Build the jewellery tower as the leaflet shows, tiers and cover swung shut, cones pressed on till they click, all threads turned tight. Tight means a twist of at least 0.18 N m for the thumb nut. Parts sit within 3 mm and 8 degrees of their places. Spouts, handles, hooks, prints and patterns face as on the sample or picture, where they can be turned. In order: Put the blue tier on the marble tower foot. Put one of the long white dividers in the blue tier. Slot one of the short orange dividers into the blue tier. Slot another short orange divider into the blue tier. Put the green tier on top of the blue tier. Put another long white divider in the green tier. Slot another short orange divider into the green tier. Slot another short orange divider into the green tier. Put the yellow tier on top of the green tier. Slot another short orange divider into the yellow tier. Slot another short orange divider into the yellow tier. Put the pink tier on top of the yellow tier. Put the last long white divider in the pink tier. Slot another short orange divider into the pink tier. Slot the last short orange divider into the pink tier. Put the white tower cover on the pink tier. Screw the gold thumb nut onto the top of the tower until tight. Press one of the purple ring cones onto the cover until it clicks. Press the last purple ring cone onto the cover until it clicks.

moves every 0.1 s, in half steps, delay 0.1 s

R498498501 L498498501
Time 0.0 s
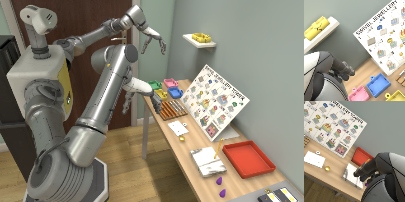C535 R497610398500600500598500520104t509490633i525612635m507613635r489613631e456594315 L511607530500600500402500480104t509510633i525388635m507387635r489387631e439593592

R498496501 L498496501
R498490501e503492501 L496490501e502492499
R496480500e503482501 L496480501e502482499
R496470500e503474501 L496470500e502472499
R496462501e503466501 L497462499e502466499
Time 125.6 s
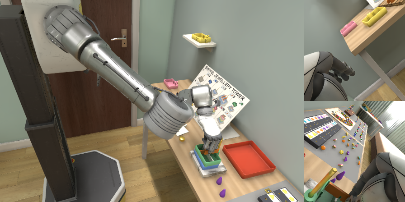C535 R569653389497599484527486405000t518546633i518559635m507549568r488547560e515580354 L436675547511599509405513473104t509510633i525388635m507387635r489387631e330612500

R496500501503500501500t504539477
R495508504t504539477
R494510502503502501500t504539477
R496510501t504539477
R498506501t504539477
R500504500t504539477
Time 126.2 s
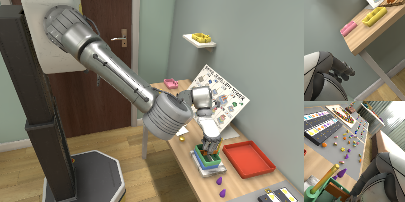C535 R569656389496599486526488404000t518546633i518559635m507549568r488547560e515581354 L436675547511599509405513473104t509510633i525388635m507387635r489387631e329612500

R500506500t504539477
R498510501t504539477
R496514501501498497500t504539477
R496518500503498490500t504539477i509459472
R494518500504498488500t504539477
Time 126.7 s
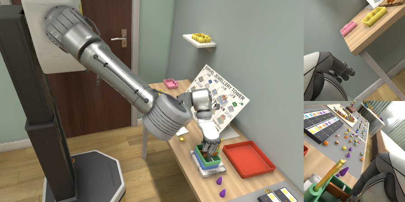C535 R569659389496599486527488404000t518546633i518559635m507549568r488547560e514582354 L436675547511599509405513473104t509510633i525388635m507387635r489387631e329612500

R494516500503498490500t504539477
R496510500502500495500t504539477
R497504499501500497500t504539477
R498500501t504539477
Rt504539477
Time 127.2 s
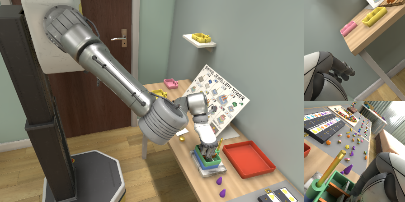C535 R569663389503599488527488404000t518546633i518559635m507549568r488547560e512584353 L436675547511599509405513473104t509510633i525388635m507387635r489387631e330612500

Rt504539477
Rt501521491i504477489
Rt500499500i500499500
Ri500501500
hold
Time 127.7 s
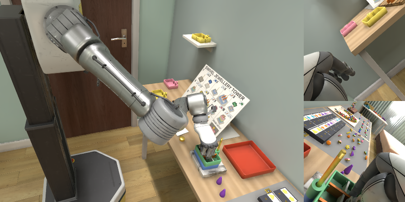C535 R569663389503599488527488404000t517544634i518560635m507549568r488547560e512585353 L436675547511599509405513473104t509510633i525388635m507387635r489387631e330612500

Rt500501499i500501499
Rt500500499
Rt499497500i499504500
Rt499496500
R496484501
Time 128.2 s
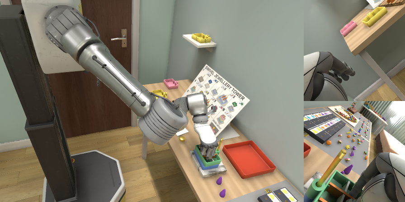C535 R569663389503599488527488404000t517542633i517563635m507549568r488547560e512585353 L436675547511599509405513473104t509510633i525388635m507387635r489387631e329612500

R496464501t500496500i500501500m500498504r500498505e507476491
R492452518500494500500i500499500m500499504r501497507
R481452550500482500500t500498501i500499500m500499508r501498508
R469468579503472501500t500499501m500500504r500499506
R462488595503466501500r500499504
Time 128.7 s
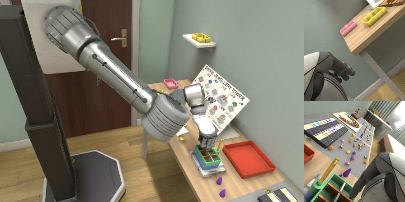C535 R566654396505599489535488407002t516537634i517564635m507547574r489544568e514581352 L436675547511599509405513473104t509510633i525388635m507387635r489387631e329612500

R460502604503462501500i500501500m499500502e517516538
R460508604503462501500r500500501
R460510604503460503500m500500502r500500501
R460510606503460503500m500500502e516522552
R460510604503462503500m500500502e518518557
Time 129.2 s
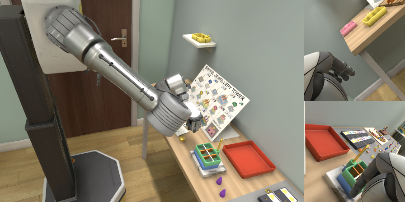C535 R556655424506600493565491425003t516537634i517565635m507547577r489543571e517586362 L436675547511599509405513473104t509510633i525388635m507387635r489387631e329612500

R460510604503462501500m500500502e517518560
R460510604503462503500m500500502e515518561
R460508606503460503500e514516563
R460508604501460504500e513514564
R460510604501462504500e511512567
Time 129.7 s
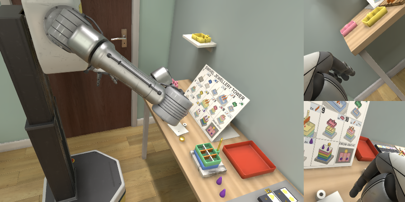C535 R546658452505600497588494453003t516537634i517565635m507547580r489543571e522590378 L436675547511599509405513473104t509510633i525388635m507387635r489387631e330612500

R461510602503462503500e510510567
R462508604503462503500e510506567
R462508604503462503500e507506571
R460508604501460504500e505502573
R461510602501460502500e503500572
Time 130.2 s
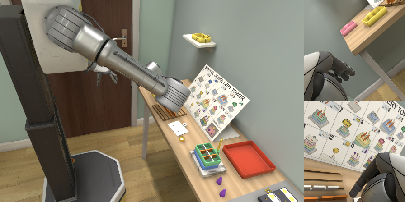C535 R536661480503600499599497486003t516537634i517565635m507547580r489543571e525593397 L435675547511599509405513473104t509510633i525388635m507387635r489387631e329612500

R462508604501462504500e501498573
R462508604501462504500e498496572
R461508602501462504500e495496573
R466508589503466501500e493494563
R475506566503474501500
